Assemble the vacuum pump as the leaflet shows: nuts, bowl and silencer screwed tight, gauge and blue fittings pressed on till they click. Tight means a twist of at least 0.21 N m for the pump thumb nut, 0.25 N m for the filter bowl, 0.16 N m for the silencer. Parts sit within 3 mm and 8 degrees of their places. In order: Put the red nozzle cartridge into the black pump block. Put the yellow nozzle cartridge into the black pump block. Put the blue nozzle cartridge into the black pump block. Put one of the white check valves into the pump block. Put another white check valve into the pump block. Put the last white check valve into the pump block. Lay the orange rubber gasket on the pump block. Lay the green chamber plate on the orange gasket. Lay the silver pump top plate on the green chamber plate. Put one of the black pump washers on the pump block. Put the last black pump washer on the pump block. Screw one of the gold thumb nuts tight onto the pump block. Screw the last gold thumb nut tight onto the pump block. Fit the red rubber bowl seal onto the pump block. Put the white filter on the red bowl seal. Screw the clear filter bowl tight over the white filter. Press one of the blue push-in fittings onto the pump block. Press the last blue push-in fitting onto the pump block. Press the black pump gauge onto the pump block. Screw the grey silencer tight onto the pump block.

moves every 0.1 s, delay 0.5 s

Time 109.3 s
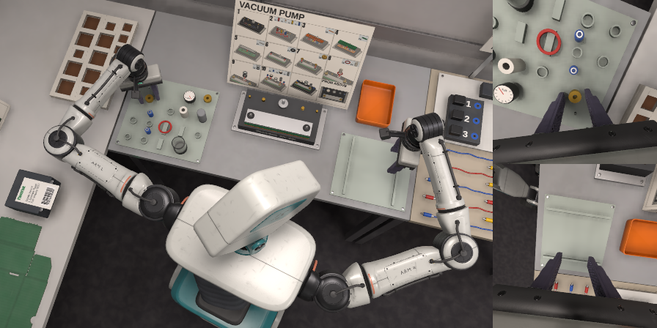C573 R611826358500600500524500597056e627778287 L420854422500600500403500477044e380789359

hold
hold
hold
L501486500500498500500
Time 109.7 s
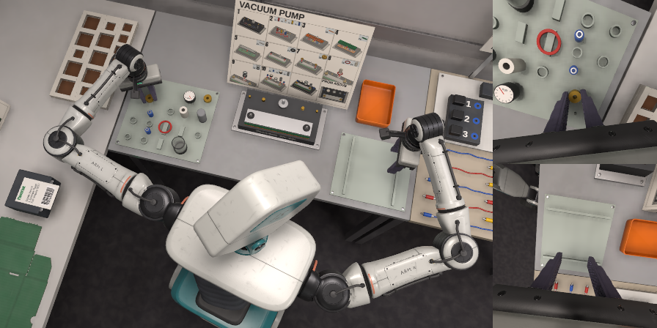C573 R611826358500600500524500597056e627778287 L420854422501600500403501477026e380789359

L503471499500495500500
L511461497500491500500
L522459495500487500500
L534467492499485500500
L543477489499485500500e515487518
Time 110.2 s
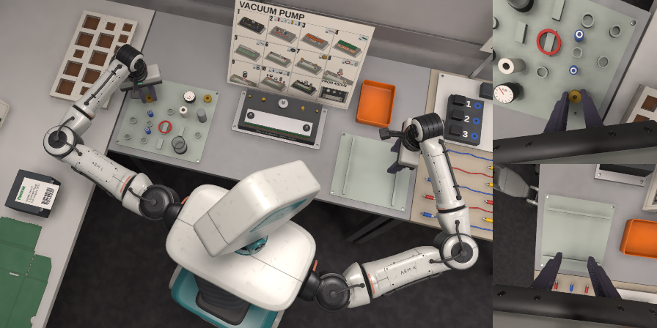C573 R611826358500600500524500597056e627778287 L420854422500600500403500476026e380789359

L549486487499485500500
L551491487500485500500
L551495487500485500500
L551495487500485499500
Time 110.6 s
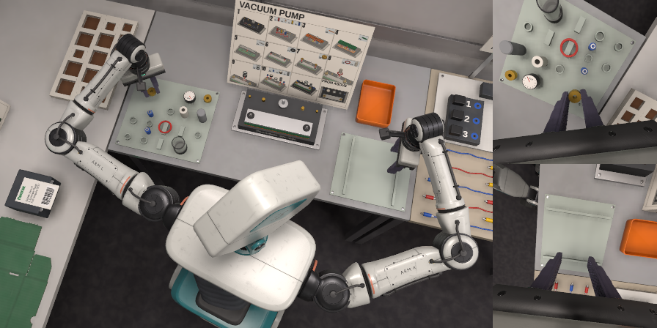C573 R611826358500600500524500597056e627778287 L427837421500600501408501461026e381788361

L551495487499485499500
L551495487500485499500e530485521
L552495487500484499500e532485520
L551494487500484499500e535486519
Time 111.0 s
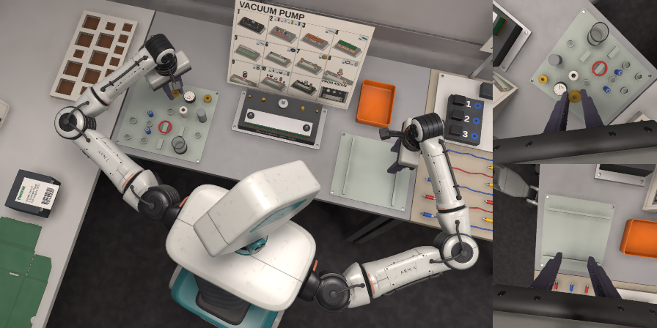C573 R611826358500600500524500597056e627778287 L448831415499600500419500441026e389782370

L551495488500485499500e539487518
L551496488500485499500e540487515
L548498488500486499500
L543502489500487499500
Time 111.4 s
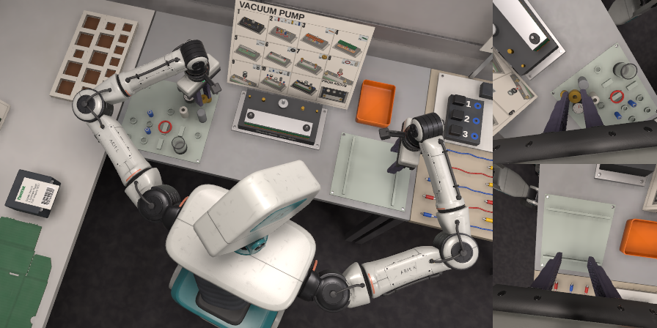C573 R611827358500600500524500597056e627778287 L471829409499600500435500424026e401777380

L531509492500490499500
L518514496500493499500
L507510498500496499500
L501503500
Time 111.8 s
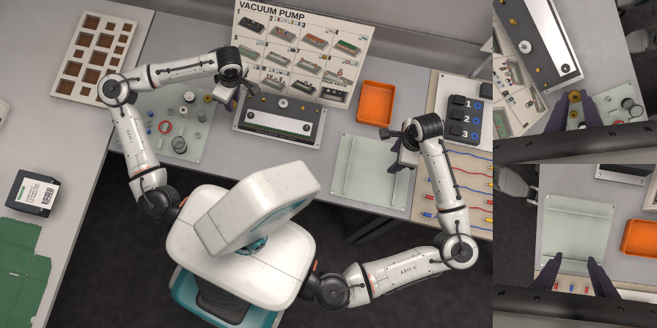C573 R611827358500600500524500597056e627778287 L493827404499600500454500411026e419771388

L500500500
hold
L500501500
L500505500
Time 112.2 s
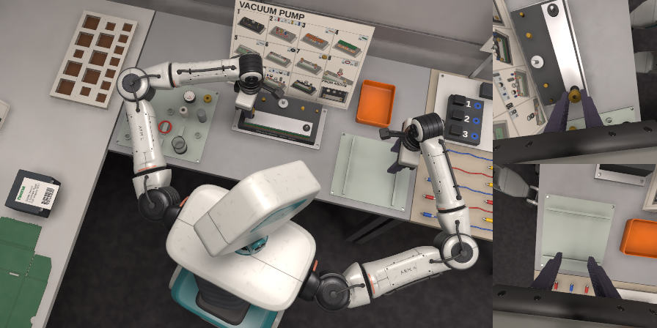C573 R611826358500600500524500597056e627778287 L505831401500600500467500406026e431770392

L500510500
L500511500
L500509500
hold
L500501500
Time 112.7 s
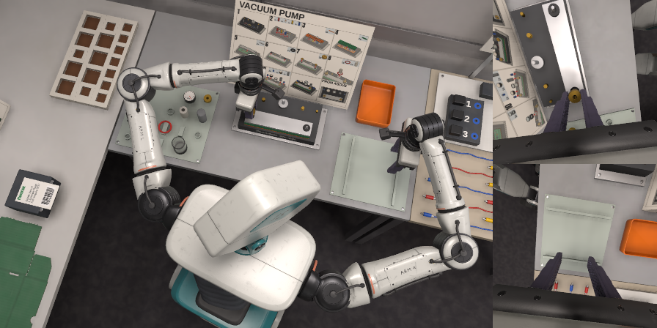C573 R611826358500600500524500597056e627778287 L505832401501600500467500406026e431770392

hold
hold
L500501500500522500500
L500501500500545500500e501503501
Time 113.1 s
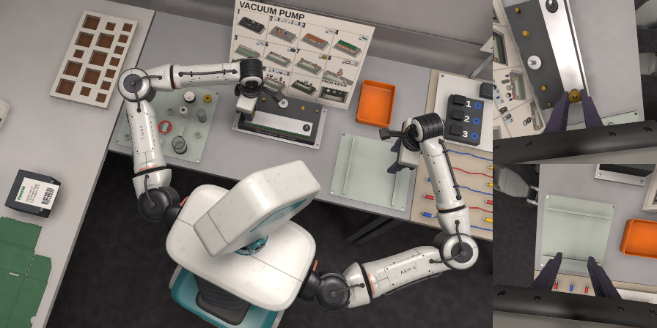C573 R611826358500600500524500597056e627778287 L505836401500600500467500406025e431772392

L500501500500553500500
L500501500500554500500
L500501500500553500500e500504501
L500501500500553500500
L500501500500553500500
L500501500500553500500e499502500
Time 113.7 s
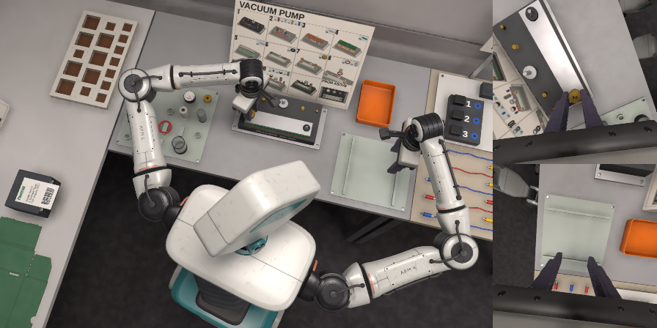C573 R611826358500600500524500597056e627778287 L505836401500600500438500421025e431773392

L500501500500553500500
L500501500500554500500
L500501500500554500500
L500501500500553500500
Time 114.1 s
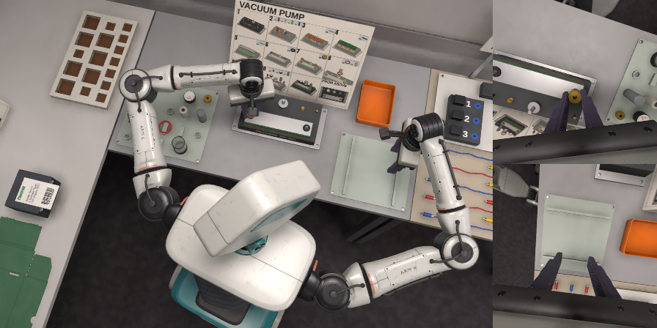C573 R611826358500600500524500597056e627778287 L505836401500600500400500491025e431775393

L500501500500553500500e499501500
L500501500500553500500
L500501500500553500500
L500501500500554500500
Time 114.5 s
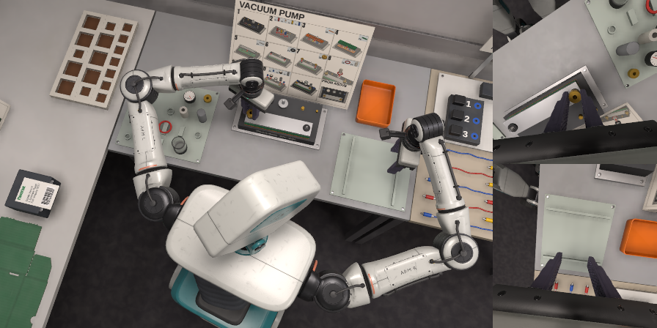C573 R611826358500600500524500597056e627778287 L505836401500600500425500566025e431777393

L500501500500554500500e501504501
L500501500500553500500
L500501500500553500500
L500501500500553500500e500502500
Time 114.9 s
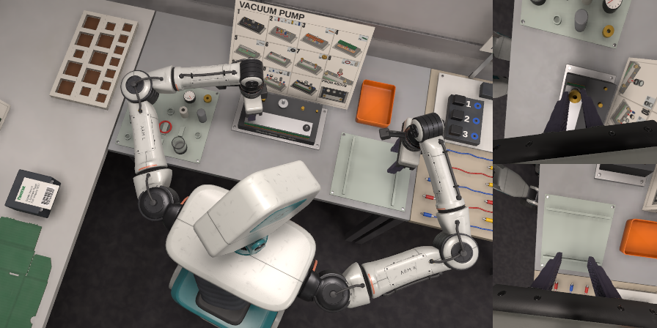C573 R611826358500600500524500597056e627778287 L505836401500600500496500600025e431778394

L500501500500553500500
L500501500500553500500
L500501500500553500500
L500501500500554500500e500501500
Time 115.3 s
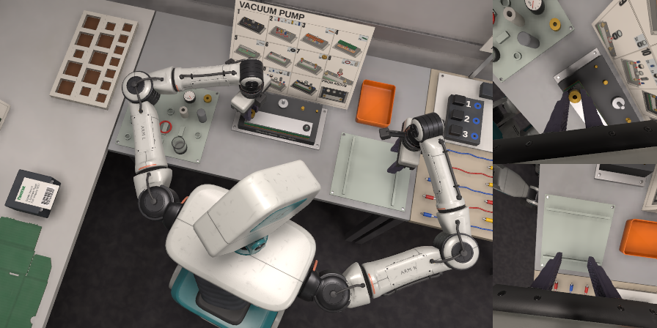C573 R611826358500600500524500597056e627778287 L505836401500600500570500571025e431780394

L500501500500554500500
L500501500500553500500
L500501500500553500500
L500501500500550500510e499501500
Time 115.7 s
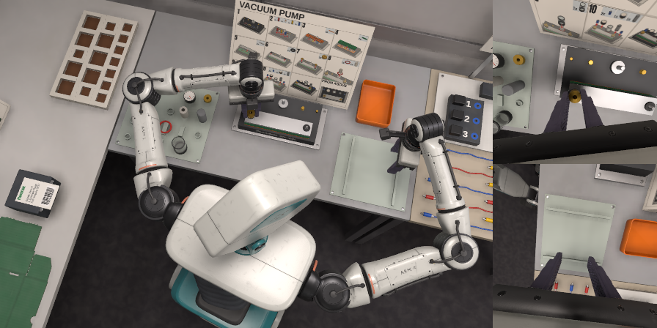C573 R611826358500600500524500597056e627778287 L505836401500600500600500498025e432782394

L500501500500531500500
hold
hold
hold
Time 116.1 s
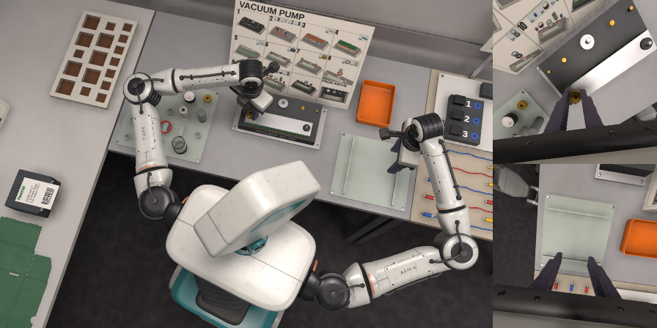C573 R611826358500600500524500597056e627778287 L505836401500600500567500426025e432783394

L500500501500500500500
hold
hold
hold
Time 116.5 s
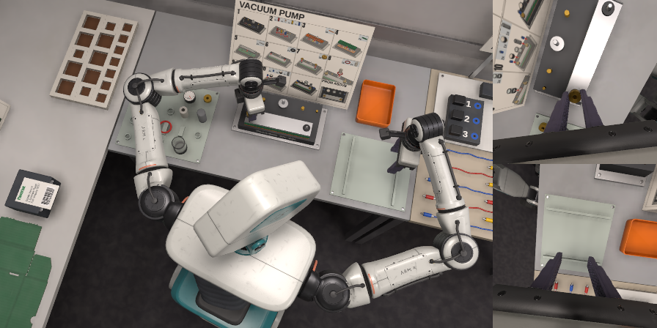C573 R611826358500600500524500597056e627778287 L505836401500600500526500403025e432783394

L500500500500477500500
L500500500500453500500
L500500500500446500500e501497500
L500500500500446500500
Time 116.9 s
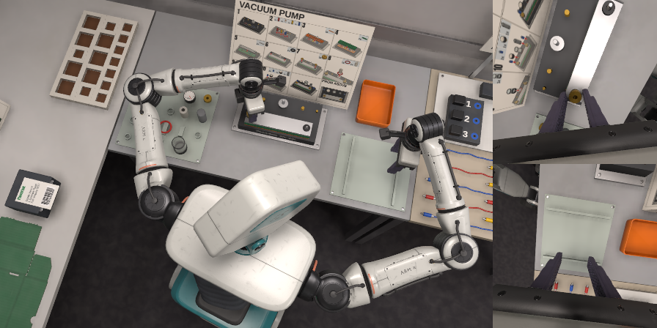C573 R611826358500600500524500597056e627778287 L505837401500600500525500403035e432783394

L500500500500445500500e499494499
L500500500500445500500
L500499500500445500500
L500500499500446500500
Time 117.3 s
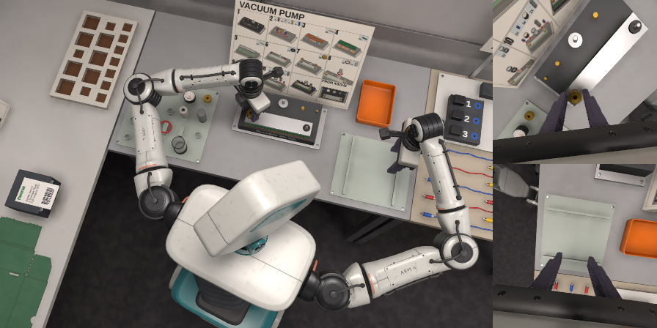C573 R611826358500600500524500597056e627778287 L505837401500600500565500424035e432783394

L500500499500446500500
L500500500500445500500e501496500
L500500500499445500500
L500500500499446500500e500494499
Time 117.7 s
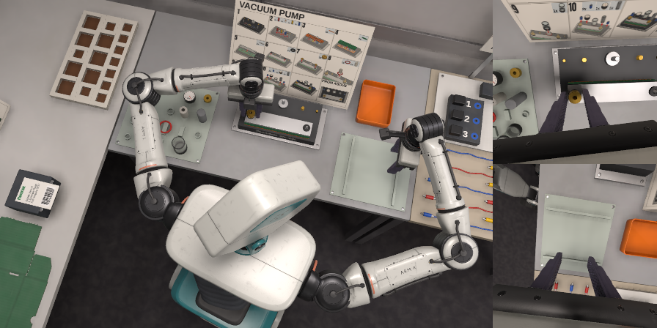C573 R611827358500600500524500597056e627778287 L505836401500600500600500497035e431781394

L500501500500446501500
L500500500500445501500
L500499500500445500500
L500500500500445500500e498495499
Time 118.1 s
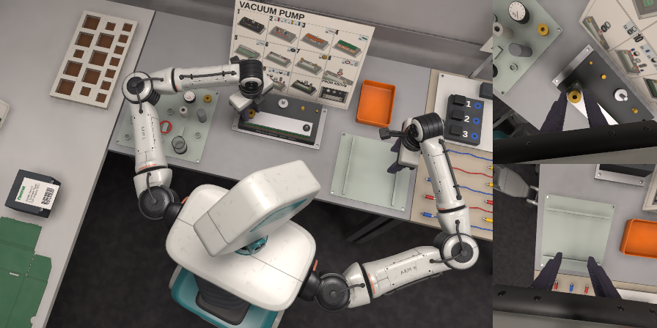C573 R611826358500600500524500597056e627778287 L505836401500600500569500572035e431781394

L500500500500446500500
L500500500500446500500
L500500500500445500500e498495499
L500500500500445500500
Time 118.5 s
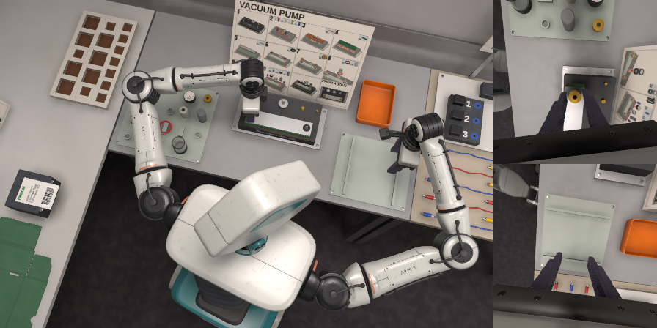C573 R611826358500600500524500597056e627778287 L505836401500600500493500600035e432779394

L500500500500446500500
L500500500500446500500
L500500500500445500500e498493498
L500500500500445500500
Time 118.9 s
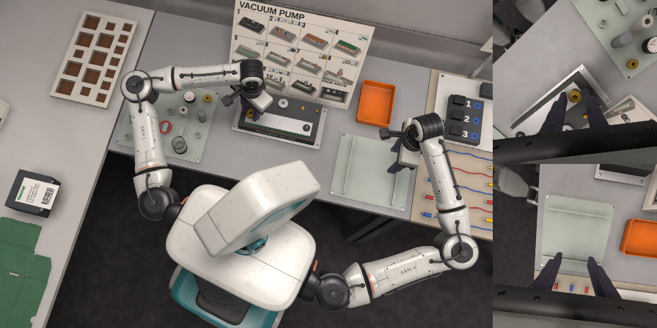C573 R611826358500600500524500597056e627778287 L505836401500600500422500562035e431777393

L500499500500446500500
L500500500500446499500
L500500500500445499500e498493498
L500500500500449500500
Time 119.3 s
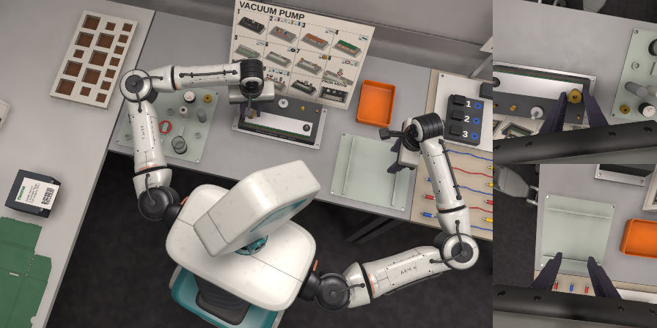C573 R611827358500600500524500597056e627778287 L505836401500600500401500484035e431776393

L500500500500469500500
L500500500500489500500
hold
L500500500500500500465
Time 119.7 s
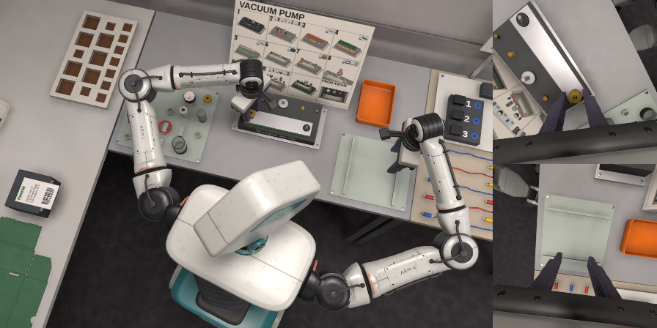C573 R611826358500600500524500597056e627778287 L505837401500600500446500416035e431774393

hold
hold
hold
hold
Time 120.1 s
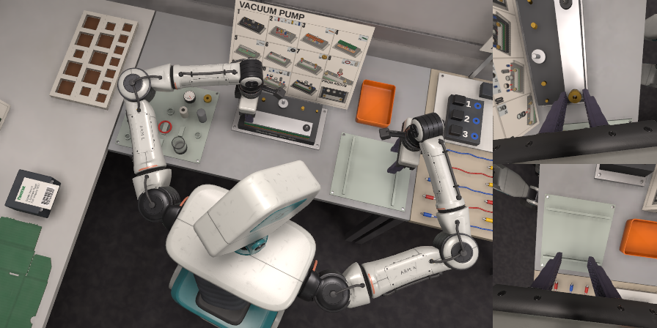C573 R611826358500600500524500597056e627778287 L505836401500600500482500402035e431772392

hold
hold
hold
L500500500500524500500
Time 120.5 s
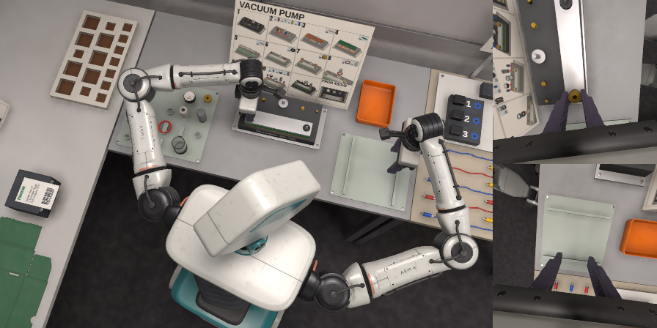C573 R611826358500600500524500597056e627778287 L505836401500600500482500402027e431772392

L500500500500547500500
L500500500500554500500
L500500500500554500500e500503501
L500500500500554500500
L500500500500555500500
L500500500500555500500e500502500
L500500500500555500500
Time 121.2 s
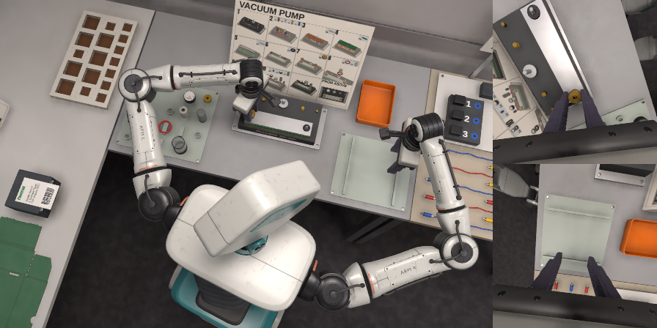C573 R611826358500600500524500597056e627778287 L505836401500600500440500420027e431773392

L500500500500555500500
L500500500500554500500
L500500500500554500500
L500500500500555500500e499501500
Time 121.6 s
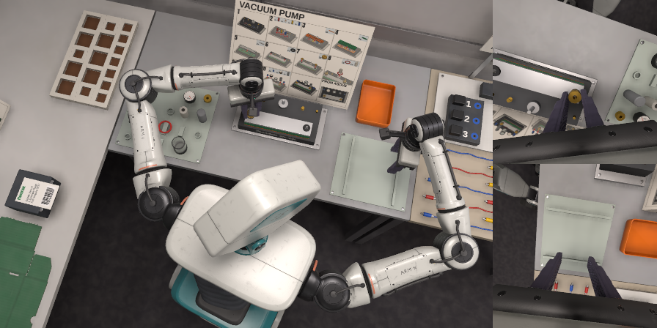C573 R611827358500600500524500597056e627778287 L505836401500600500400500490027e431775393

L500500500500555500500
L500500500500555500500
L500500500500555500500
L500500500500555500500e499501500
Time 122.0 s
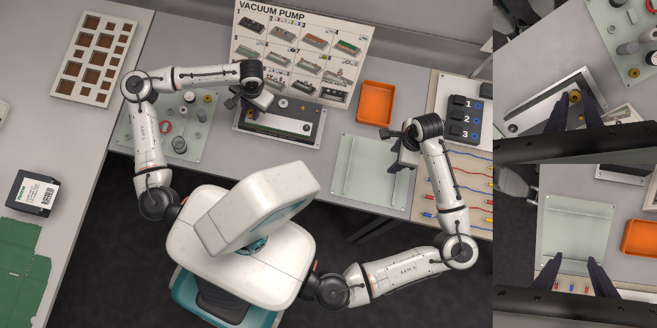C573 R611826358500600500524500597056e627778287 L505837401500600500433500574027e431778394

L500500500500554500500
L500500500500554500500
L500500500500555500500
L500500500500555500500e499501500
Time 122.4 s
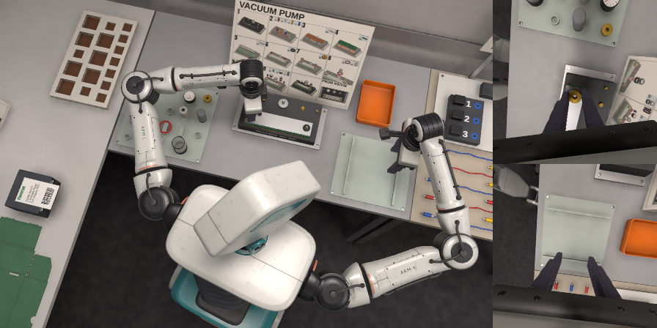C573 R611826358500600500524500597056e627778287 L505837401500600500500500600027e431779394

L500500500500555500500
L500500500500555500500
L500500500500555500500
L500500500500554500500e499501500
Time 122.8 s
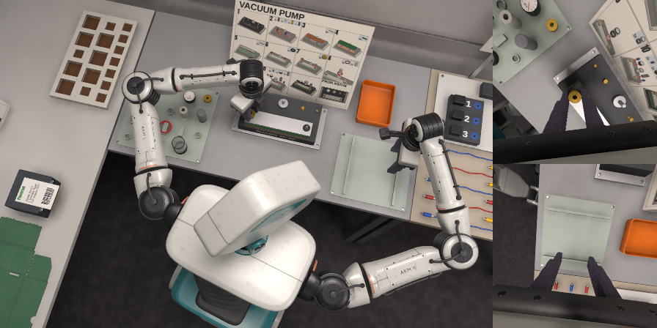C573 R611826358500600500524500597056e627778287 L505837401500600500574500568027e431780394

L500500500500554500500
L500500500500555500500
L500500500500555500500
L500500500500551500510e499500500
